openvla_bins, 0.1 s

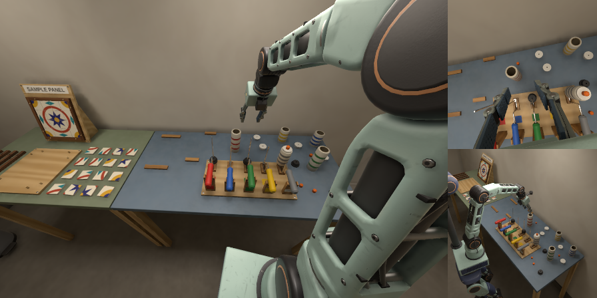R 119 -138 658, -4 34 94, 100 -1 5, 59. Base. Camera 675, 0 -70 -72

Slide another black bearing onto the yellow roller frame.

146 132 131 127 135 133 111 128 128 128
